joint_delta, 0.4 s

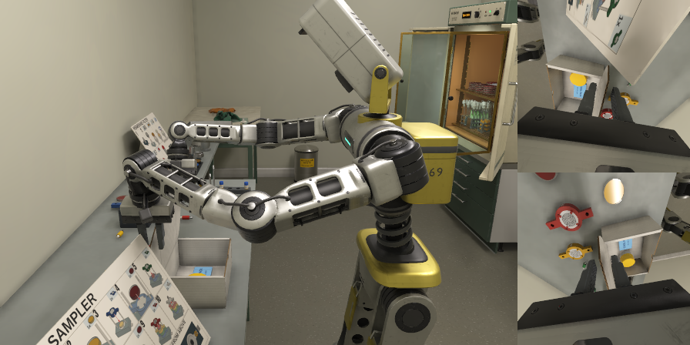R joints 74 31 -62 53 88 -90 -72, 587 -211 207, 0 37 -93, -100 -1 0, 28. L joints 70 10 -46 53 58 -101 -58, 585 99 212, 0 -18 -98, 100 1 0, 27. Torso joints 482. Base. Camera 309 1047 687, 2 -95 -30, -100 -2 -1

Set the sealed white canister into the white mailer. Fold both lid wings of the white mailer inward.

R499501500502500501503472 L501500500500500499500473 B500500500
